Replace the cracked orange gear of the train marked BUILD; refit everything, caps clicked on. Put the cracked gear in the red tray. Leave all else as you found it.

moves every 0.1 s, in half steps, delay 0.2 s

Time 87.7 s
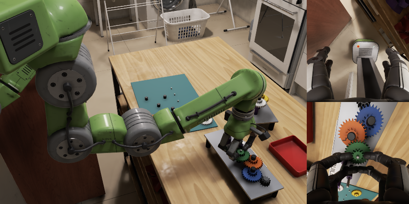C538 R558672404500600500424500435021t518482630i518519630m482506629r482494629e487629382 L409666473500600500590500456126t518574647i518426647m482426647r482574647e365631416

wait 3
R496486498
R496470498
R499458498
R497456500
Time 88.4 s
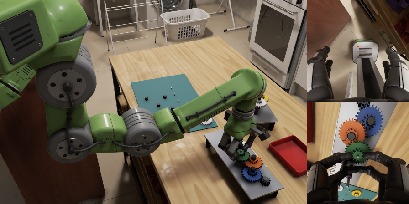C538 R558670404500600500424500435020t518482630i518519630m482506630r482494630e487627382 L409666473500600500590500456126t518574647i518426647m482426647r482574647e365631416

R497454500e503466500
R494456499e500464500
R485462504
R469474512500498500500
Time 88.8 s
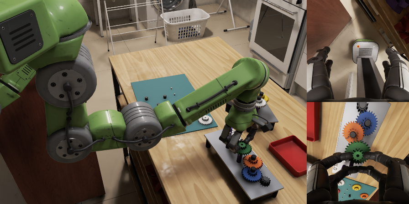C538 R558661404500600500424500435020t518482630i518519630m482506630r482494630e487621383 L409666473500600500590500456126t518574647i518426647m482426647r482574647e365631416

R445484524500496500500
R423496536500496500500
R408510542500496500500
R402524545501494502500e435532493
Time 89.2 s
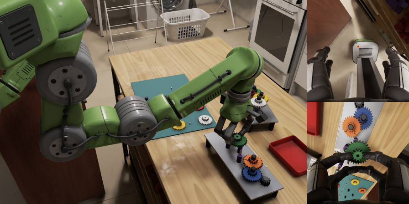C538 R550657407501600500425500433020t518482630i518519630m482506630r482494630e479620382 L409666473500600500590500456126t518574647i518426647m482426647r482574647e365631416

R406542542500494503500
R412558540500496503500
R420568538500496503500
R425576534501496502500e454548481
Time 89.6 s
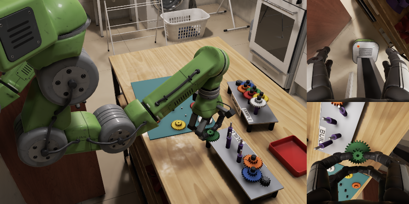C538 R531663417501600500428500431020t518482630i518519630m482506630r482494630e466628380 L409666473500600500590500456126t518574647i518426647m482426647r482574647e365631416

R434576530501496502500
R440574525501496502500
R460566517
R479558509
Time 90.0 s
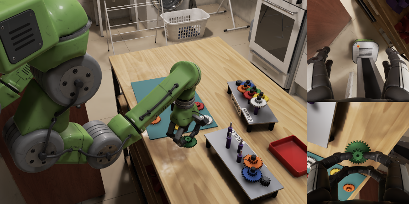C538 R516679424500600500430500429020t518482630i518519630m482506630r482494630e458638376 L409666473500600500590500456126t518574647i518426647m482426647r482574647e365631416

R491546502
R497532500t500506497i500489495m500491495r500509495
R499518498t500502499i500496499m500497499r500503499
Rt500499500i500501500m500501500r500499500
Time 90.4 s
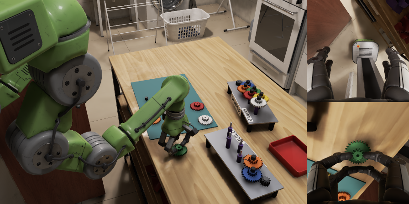C538 R512690426500600500430500428020t518482630i518519630m482506630r482494630e456643375 L409666473500600500590500456126t518574647i518426647m482426647r482574647e365631416

Rt500498500
Rt500498500i500502500m500502500r500498500
Rt500498500i500502500m500502500r500498500
Rt500495500i500506500m500507500r500493500
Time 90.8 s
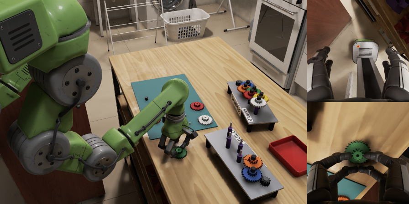C538 R512692426500600500430500428024t518480630i518520630m482508630r482492630e456643375 L409666473500600500590500456126t518574647i518426647m482426647r482574647e365631416

Rt500490500i500512500m500517500r500483500
Rt500489501i500513500
Ri500512500
Rt500493501i500501500
Rt500500501i500495500
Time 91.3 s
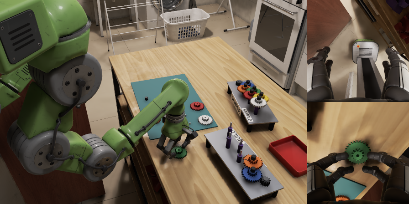C538 R512692426500600500430500428044t518470630i518531630m482522630r482478630e456643375 L409666473500600500590500456126t518574647i518426647m482426647r482574647e365631416

Rt500502500
Rt500505500i500500501
Ri500502500
Rt500505500
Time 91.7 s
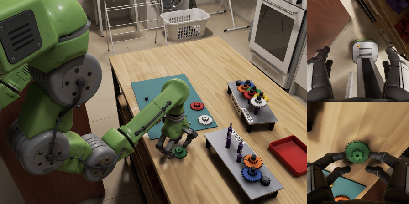C538 R512692426500600500430500428043t518469631i518529630m482525630r482475630e456643375 L409666473500600500590500456126t518574647i518426647m482426647r482574647e365631416

Rt500503499i500495499m500496499r500504499
Rt500506498i500489497m500491497r500509497
Rt500507497i500485495m500487495r500513495
Rt500500501i500499501m500503501r500496501
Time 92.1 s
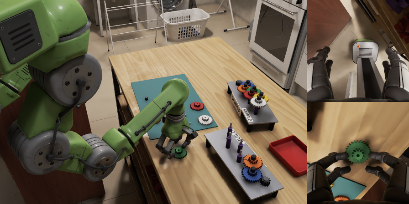C538 R512692426500600500430500428038t518474630i518528630m482523630r482477630e456643375 L409666473500600500590500456126t518574647i518426647m482426647r482574647e365631416

hold
Rt500496502i500507504
Ri500503502
hold
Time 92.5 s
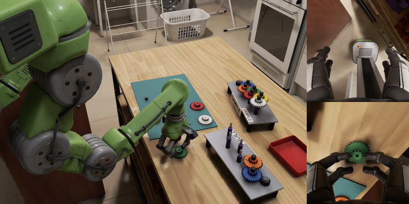C538 R512692426500600500430500428031t518476630i518524630m482522630r482477630e456643375 L409666473500600500590500456126t518574647i518426647m482426647r482574647e365631416

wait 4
Ri500501500
hold
hold
R499500498
R499498498t500498500i500503500m500503500r500498500
R499480498i500504501
R500458497i500502500m500502500r500499500
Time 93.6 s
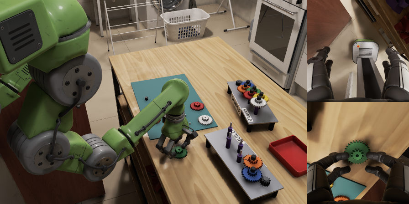C538 R512692426500600500430500428035t518474630i518526630m482525630r482474630e456643375 L409666473500600500590500456126t518574647i518426647m482426647r482574647e365631416

R509442493500504500500
R523434487500510500500t500502500i500497500m500498500r500502500
R547426478500522500500t500504499i500497499m500497499r500503499
R565424469500532500500t500503500i500498500m500498500r500502500e536448520
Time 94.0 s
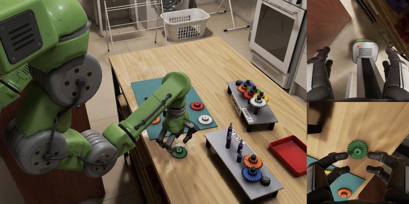C538 R515681424500600500428500430038t518473630i518527630m482527630r482473630e458638376 L409666473500600500590500456126t518574647i518426647m482426647r482574647e365631416

R575428463500536500500t500501500i500499500
R578432463498538501500t500502500i500495499m500496499r500504499
R578444460497538500500i500496501m500496501r500504501
R580452462499538498500t500501500i500498500m500498500r500502500
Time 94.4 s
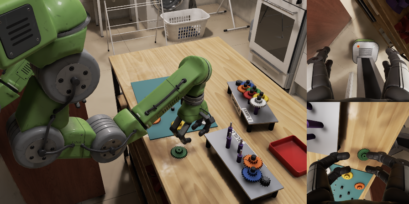C538 R529666418499600500413500450032t518476630i518525630m482524630r482476630e467628380 L409666473500600500590500456126t518574647i518426647m482426647r482574647e365631416

R581466461499538498500t500503499i500494498m500494498r500506498
R581478461499538498500t500503500i500497500m500498500r500502500
R580490459500538497500t500501500i500496499m500496499r500504499e561490503
R581498461500538497500t500500501i500500501m500500501r500499501e558484499 Le500502500
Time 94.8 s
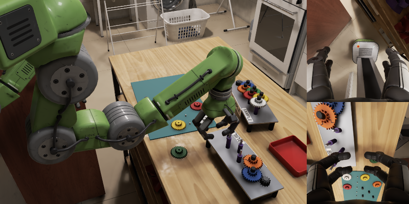C538 R547659410499600500403499476023t518479630i518519629m482519629r482481629e480622383 L409666473500600500590500456126t518574647i518426647m482426647r482574647e365631416

R581508461500538497500t500501500i500498500m500498500r500502500e557484498
R575516463500536497500t500505499i500493498m500493498r500507498e556492496
R560518470500530497500t500501500i500501501m500501501r500499501e546500497
R544514478500522497500
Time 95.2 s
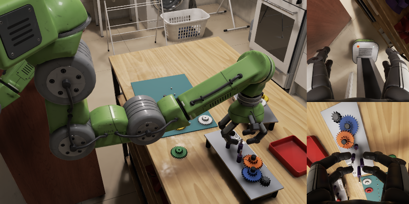C538 R564660402499600500400499503020t518481630i518517629m482517629r482483629e493619383 L409666473500600500590500456126t518574647i518426647m482426647r482574647e365631416

R523508490500512497500
hold
hold
hold
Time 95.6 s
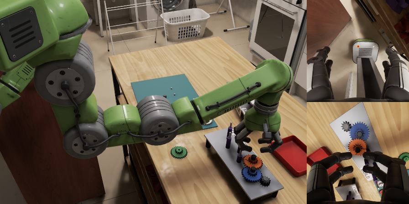C538 R570663399499600500401499513022t518481630i518519631m482519630r482481630e497619382 L409666473500600500590500456126t518574647i518426647m482426647r482574647e365631416

hold
hold
R499516498
R499532498
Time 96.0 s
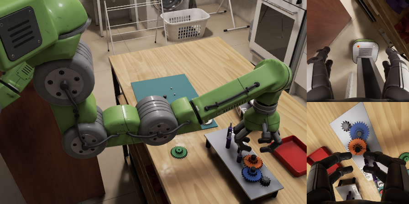C538 R570663399500600500401500513022t518481630i518519631m482519630r482481631e497619382 L409666473500600500590500456126t518574647i518426647m482426647r482574647e365631416

R496540498
R497534500t500503500i500497500m500497500r500503500
R497524500t500505500i500495500m500495500r500505500
R499510498i500495500
